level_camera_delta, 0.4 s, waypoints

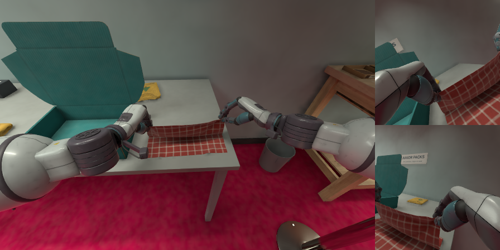R 148 377 458, -60 72 34, -18 -54 82, 0, tips 19 56 151, 30 67 154, 6 66 153. L -152 381 418, 12 83 54, -5 55 -84, 0, tips 18 -51 154, 27 -63 155, 6 -61 155. Base. Head -5 42. Camera 489, 0 67 74, 100 0 0

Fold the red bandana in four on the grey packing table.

R498472532496500499500t505521491i499483493m501493496 L496471530495500500500t508468487i502519491m501510495 E499499
